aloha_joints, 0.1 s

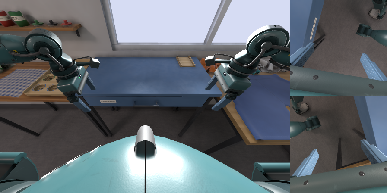R joints 97 71 -86 123 -79 93 -27, 366 -272 915, 1 9 -100, 98 -17 -1, 100. L joints 117 63 -110 125 -77 82 -22, 369 231 906, 3 -9 -100, -99 -15 -2, 110. Torso joints 286. Base. Head 0 49. Camera 107 0 1211, 66 0 -75, 0 -100 0
[2.039, 1.099, -1.916, 2.180, -1.340, 1.426, -0.381, 1.00, 1.700, 1.238, -1.500, 2.147, -1.379, 1.629, -0.471, 0.91, 0.286, 0.000, 0.000, 0.000, 0.002, 0.851]

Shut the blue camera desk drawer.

[2.046, 1.119, -1.914, 2.172, -1.331, 1.454, -0.401, 1.00, 1.701, 1.238, -1.501, 2.147, -1.380, 1.630, -0.471, 0.91, 0.286, 0.000, 0.000, 0.000, 0.002, 0.851]
